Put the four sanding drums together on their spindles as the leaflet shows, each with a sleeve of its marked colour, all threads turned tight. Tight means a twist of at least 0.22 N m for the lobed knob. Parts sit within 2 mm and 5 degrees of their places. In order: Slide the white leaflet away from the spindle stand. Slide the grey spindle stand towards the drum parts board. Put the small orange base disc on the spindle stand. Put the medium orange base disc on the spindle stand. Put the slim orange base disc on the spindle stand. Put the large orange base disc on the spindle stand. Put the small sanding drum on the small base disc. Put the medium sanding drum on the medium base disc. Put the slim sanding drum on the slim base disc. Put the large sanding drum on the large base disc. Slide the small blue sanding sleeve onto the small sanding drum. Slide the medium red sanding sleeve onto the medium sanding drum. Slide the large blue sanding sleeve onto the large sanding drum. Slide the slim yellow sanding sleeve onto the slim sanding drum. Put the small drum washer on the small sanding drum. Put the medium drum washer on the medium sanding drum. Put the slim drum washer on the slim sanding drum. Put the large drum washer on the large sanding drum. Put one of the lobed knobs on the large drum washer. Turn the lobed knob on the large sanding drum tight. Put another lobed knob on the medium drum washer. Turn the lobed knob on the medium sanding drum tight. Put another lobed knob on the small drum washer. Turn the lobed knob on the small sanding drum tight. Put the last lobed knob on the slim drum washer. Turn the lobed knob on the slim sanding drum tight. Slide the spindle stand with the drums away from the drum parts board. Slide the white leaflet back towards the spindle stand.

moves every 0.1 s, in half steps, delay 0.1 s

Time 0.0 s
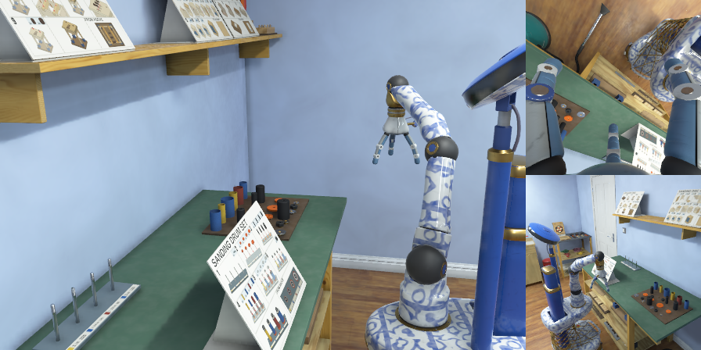C516 R614617697501600501494501400142t500418647i571541647m429541647e633597630

hold
E510503
E536510
E569520
E597528
E609532
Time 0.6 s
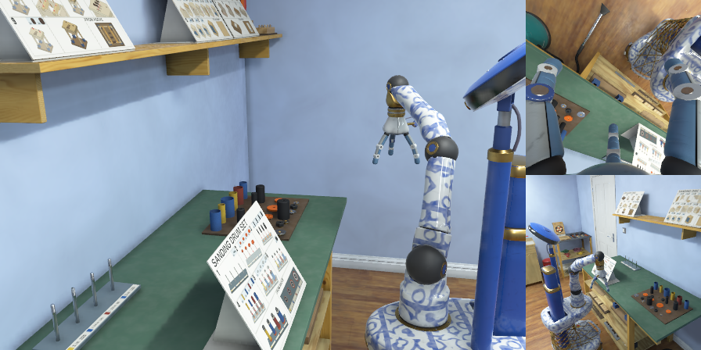C516 R614617697501600501494501400142t500418647i571541647m429541647e633597630

E601529
E573521
hold
hold
hold
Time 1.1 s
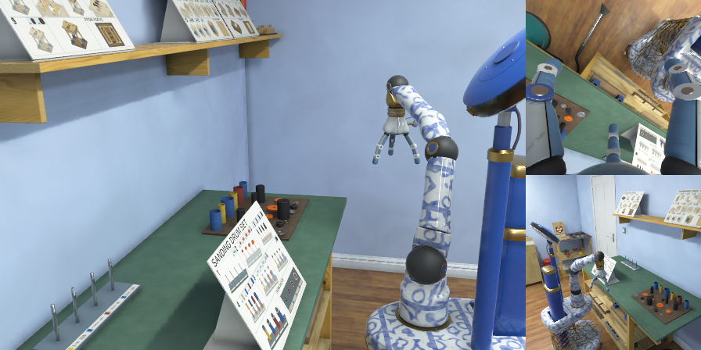C516 R614617697501600501494501400142t500418647i571541647m429541647e633597630

hold
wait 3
R500496500
R500490500e500490500
R500482500e500478498
R500472500e502468498
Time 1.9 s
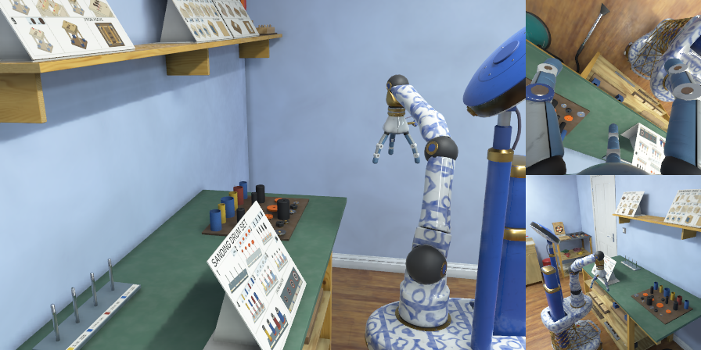C516 R614616697501600501494501400142t500418647i571541647m429541647e633596630

R500462500e502462500
R500454500e500458502
R500448500e492458504
R500446500e482454501
R498452500e490456499
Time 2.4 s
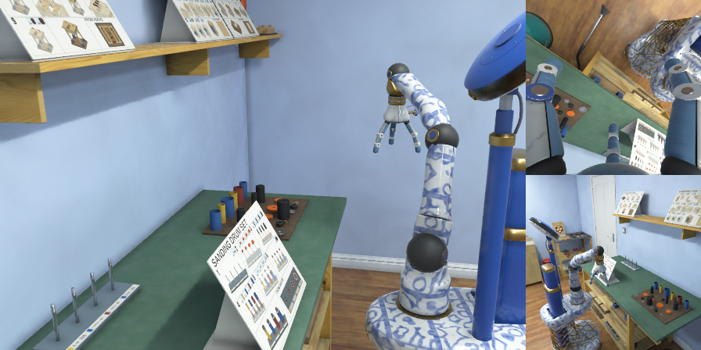C516 R614607697500600501494501400142t500418647i571541647m429541647e632586631

R498458500e500458500
R502460502e500458500
R500456500e496456498
R500458500e504458500
R500458500e504458500
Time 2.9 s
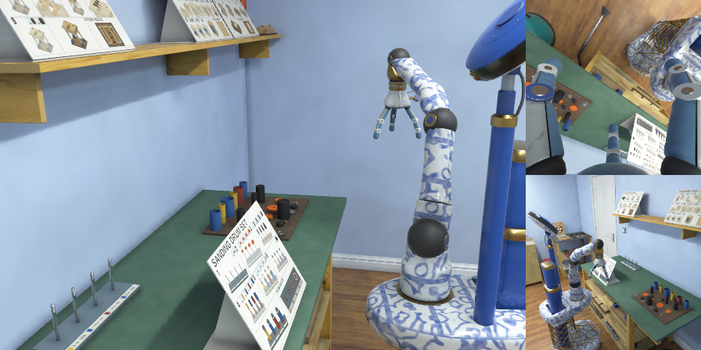C516 R614593697501600501494501400142t500418647i571541647m429541647e631575631

R500456500e496456498
R498456498e498458500
R500458500e498458500
R502460502e502458500
R498458500e502458500
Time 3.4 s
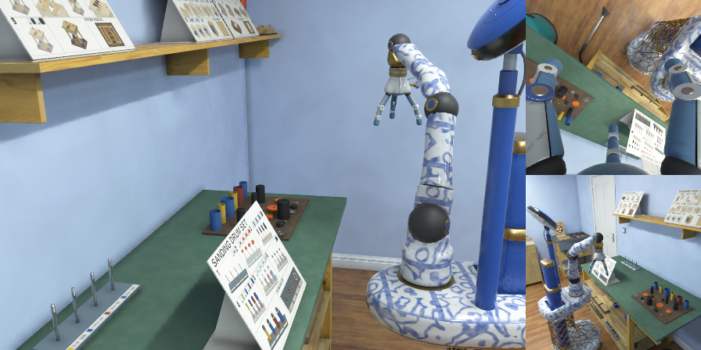C516 R614583697500600501494501400142t500418647i571541647m429541647e631563631

R500456500e500458500
R500456500e498456500
R500458500e504458500
R500456500e500458500
R502456500e500456500
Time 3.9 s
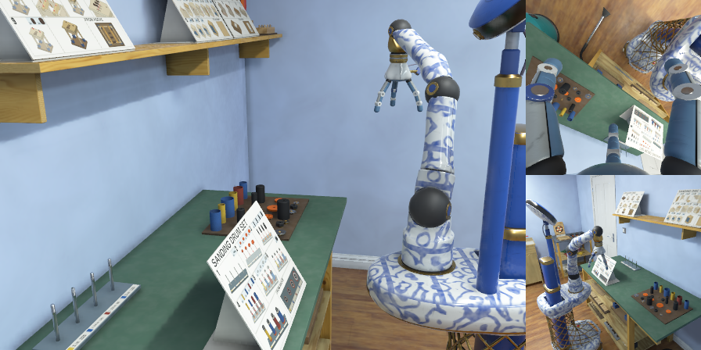C516 R614570697500600501494501400142t500418647i571541647m429541647e631552631

R498456500e500456500
R500458500e504458500
R500458500e504458500
R500462500e512460501
R500468500e512458495
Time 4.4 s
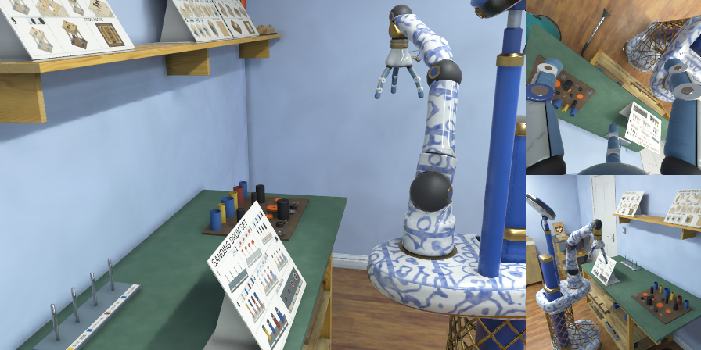C516 R614560697501600501493501400142t500418647i571541647m429541647e631540631

R500478500e506468494
R500488498e502484498
hold
R500498500
hold
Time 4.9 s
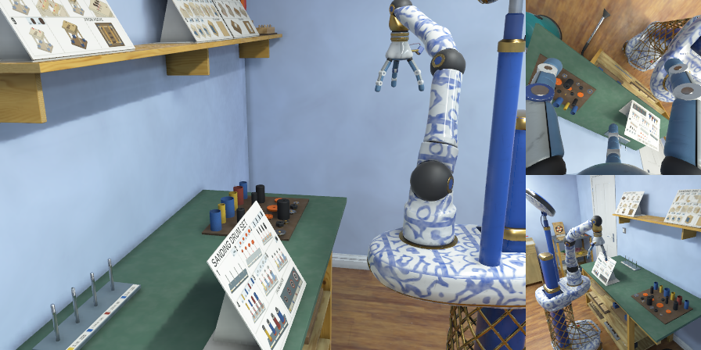C516 R614554697501600501494501400142t500418647i571541647m429541647e633534630

hold
hold
B500502500
R500498500 B502507499
B504514497
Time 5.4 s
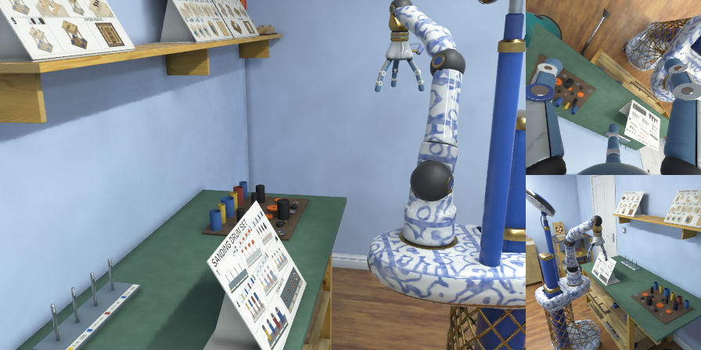C516 R614554697501600501494501400142t500418647i571541647m429541647e633534630

B506522496
B508529494
B511536493
B512542492
B514548491
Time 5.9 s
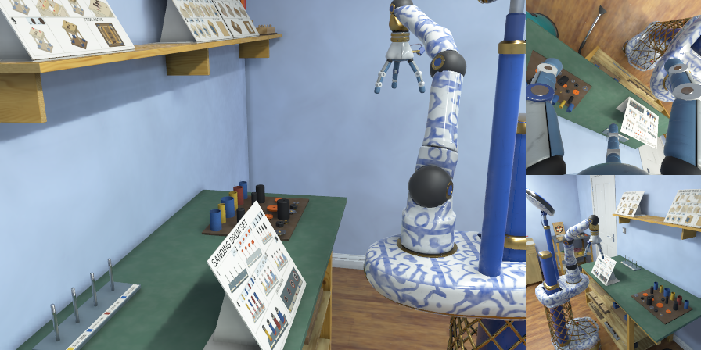C516 R610554683500600501492501400142t500418647i571541647m429541647e629534618

B516554490
B517559489
B518562488
B519565487
B519567487
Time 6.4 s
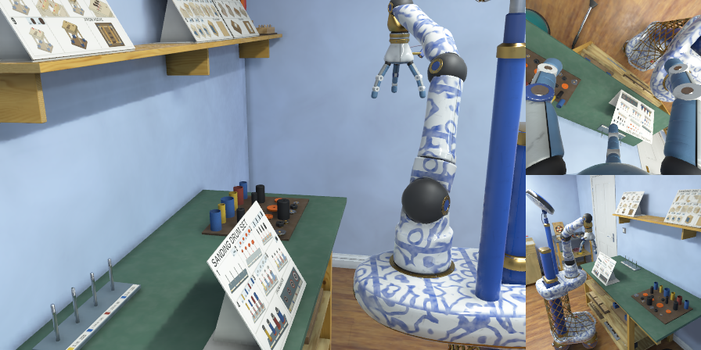C516 R603554654500600501488501401142t500418647i571541647m429541647e619534589

B519569487
B520569487
B520568487
B520567487
B519565488
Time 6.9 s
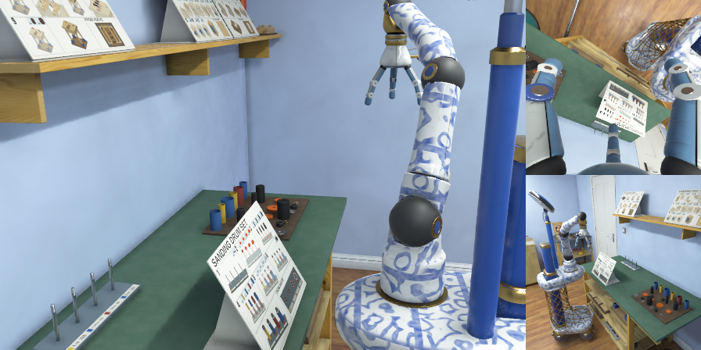C516 R592554619501600501483501401142t500418647i571541647m429541647e606534554

B517561489
B516557489
B515553490
B514548491
B512542492
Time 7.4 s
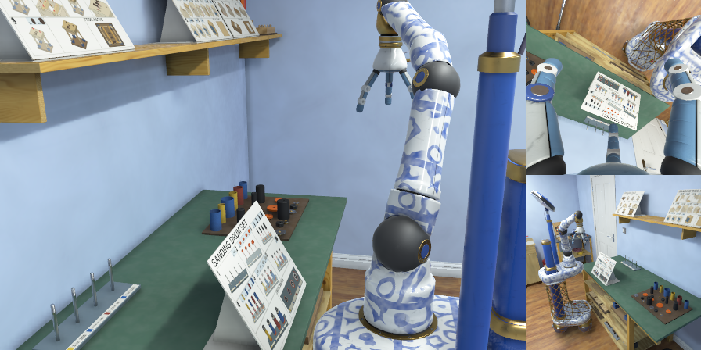C516 R582554591501600501479501402142t500418647i571541647m429541647e593534524

B510535493
B508528495
B506521496
B504513497
hold
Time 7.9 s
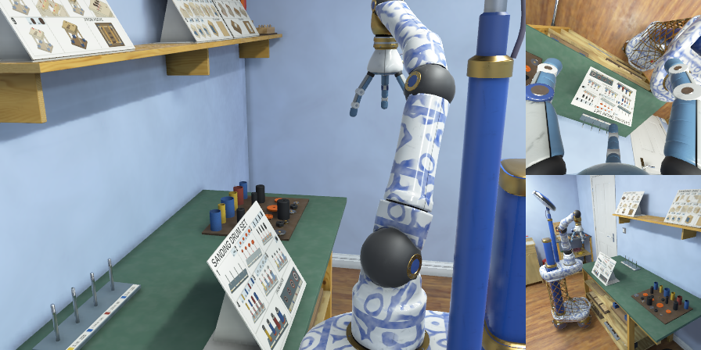C516 R577554577501600501477501403142t500418647i571541647m429541647e585534508

hold
hold
hold
hold
hold
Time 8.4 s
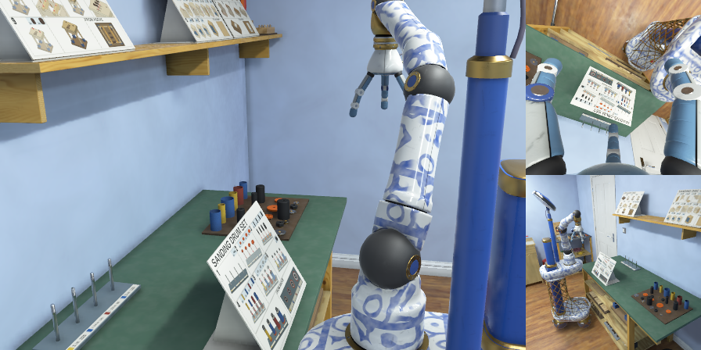C516 R576554576501600501477501403142t500418647i571541647m429541647e584534507

R488506495t500503500i498499500m502499500
R472512486t500508500i493496500m507496500
R454520478t500512500i490494500m510494500
R440526471501502498500t500510500i491495500m509495500
R426534464501506496500t500508500i491495500m509495500
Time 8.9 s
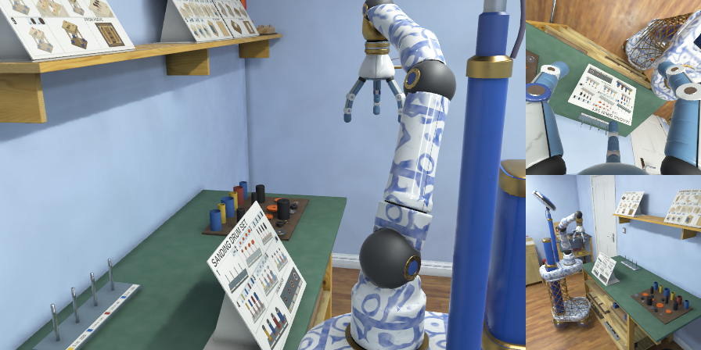C516 R569558573501600501476501403127t500429647i562536647m438536647e583532502

R416540458501510496500t500506500i491495500m509495500e443472440
R412542457501512496500t500505500i491495500m509495500e428474439
R410542458503512493500t500506500i491495500m509495500e416478442
R412542459502514491500t500507500i491495500m509495500e403486445
R412544459500514492500t500508500i491494500m509494500e395494449
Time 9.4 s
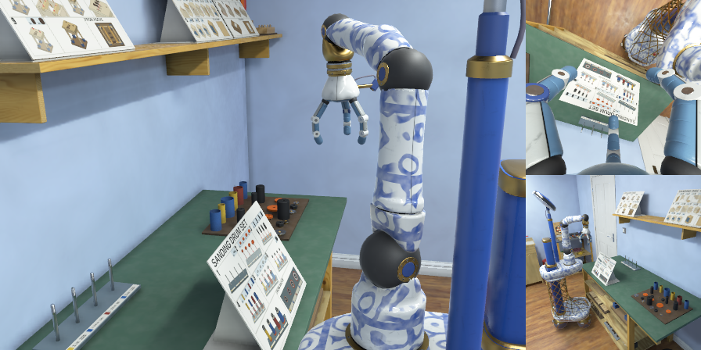C516 R549568563507600501468504405103t500438647i550529647m450529647e567525487

R410544459500514492500t500508500i490494500m510494500e406502456
R410544459502514491500t500508500i490494500m510494500e426506464
R412542459502516491500t500508500i490494500m510494500e437510470
R412542459500516492500t500508500i491495500m509495500e436514474
R412546459500514492500t500510500i495497500m505497500e431518477
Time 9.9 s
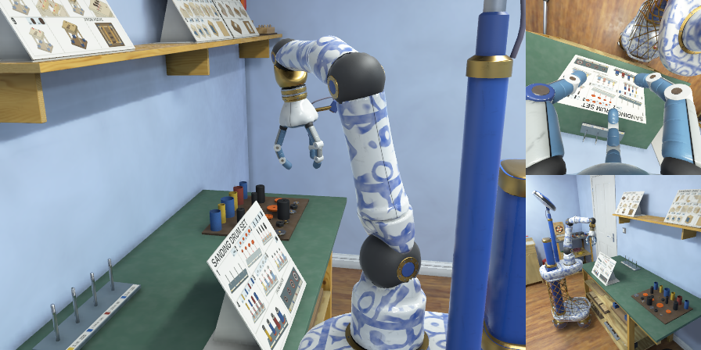C516 R524581551517599501455509411069t500452647i534520647m466520647e543525476

R412546459500514492500t500512499i496498499m504498499e429522478
R414546459498516492500t500503499i495497498m505497498e428528480
R414546459498514492500t500510498i484491495m516491495e426532482
R415548461498514492500t500504500i500500501m500500501e428536484
R414548459498514492500t500508499i494497499m506497499e431540487
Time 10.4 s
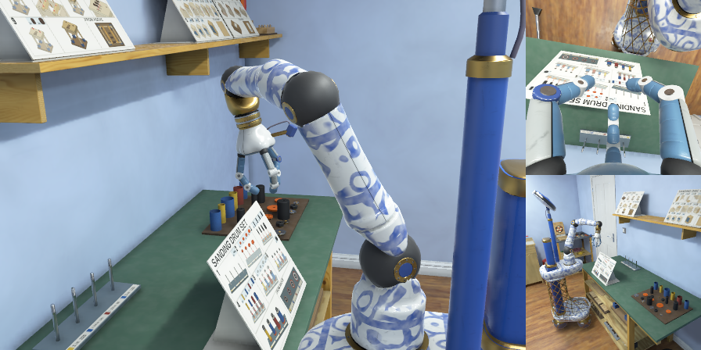C516 R501594540526597497444513418041t500465646i522513644m478513644e523532470

R415548461498514492500t500500501i508504502m492504502e434544491
R415550461498514492500e437546492
R417552462499512494500e441546493
R421554463499510496500t500499500e449546493
R431550467i501501500m499501500e458540496
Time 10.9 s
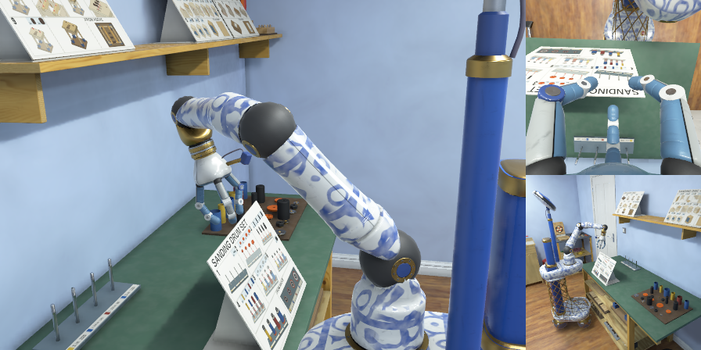C516 R478608530533594493436517425051t500467647i529516646m471516646e505544468

R442546473498504500500e469534497
R463536482e479524499
R479528490
R491514496
hold
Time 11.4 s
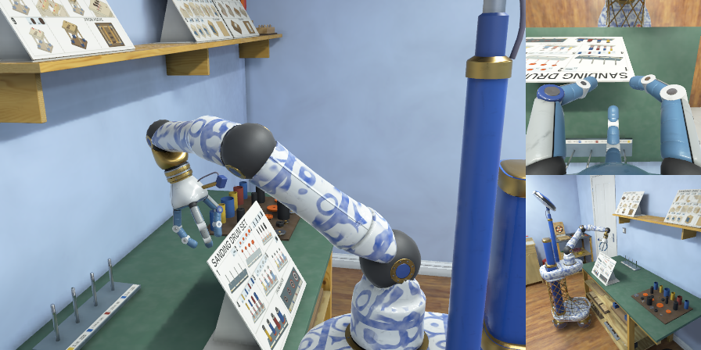C516 R467619525534594491434517427052t500466646i530517646m470517646e497553467

hold
hold
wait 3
R508510498
R513524495500498500500
R519532492
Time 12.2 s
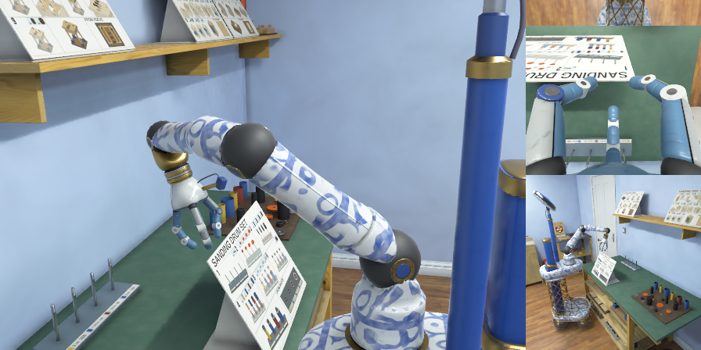C516 R468620524533594491434517427052t500466646i530517646m470517646e497553466

R522536491
R520532491
R515524494
R507514496
Re496506493
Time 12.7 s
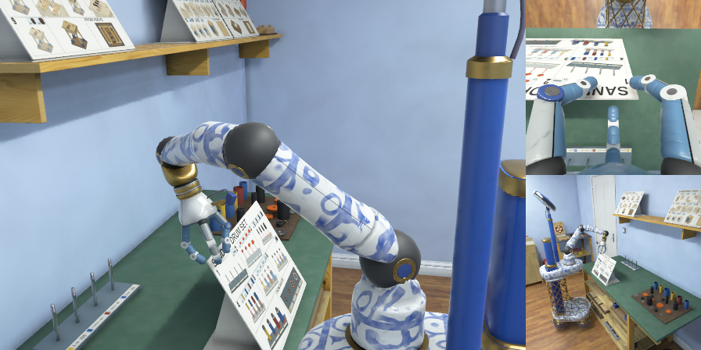C516 R472628522533594491434516426052t500466646i530517646m470517646e498552463

hold
Rt500502500i498499500m502499500
Rt500504500i496498500m504498500
Rt500504500i496498500m504498500
Rt500504500i496498500m504498500
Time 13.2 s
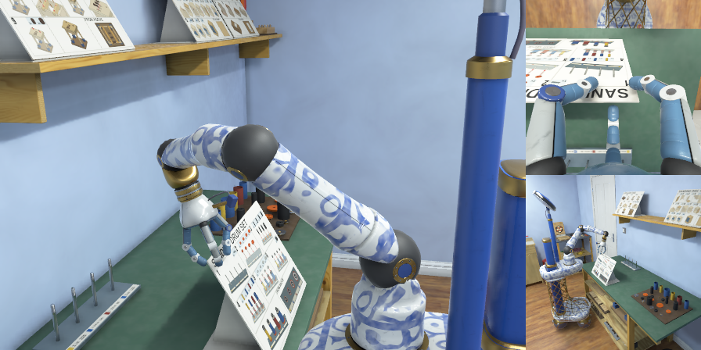C516 R473629522533594491434517426048t500468646i528516646m472516646e498553462

Rt500504500i496498500m504498500
Rt500504500i496498500m504498500
Rt500504500i496498500m504498500
Rt500504500i496498500m504498500
Rt500504500i496498500m504498500
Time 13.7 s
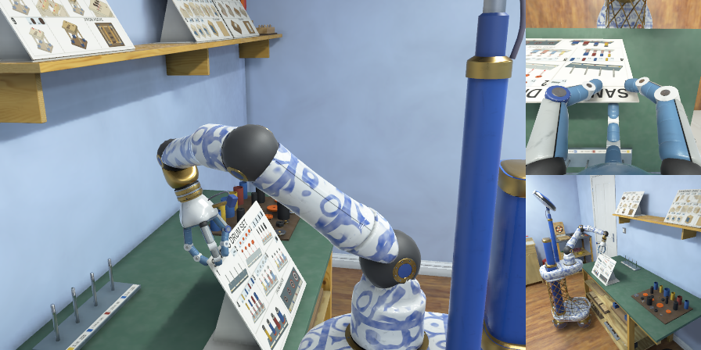C516 R473629522533594491434517426037t500474646i523513646m477513646e498553462

Rt500504500i496498500m504498500
Rt500504500i496498500m504498500
Rt500504500i496497500m504497500
Rt500504500i496497500m504497500
Rt500504500i496497500m504497500
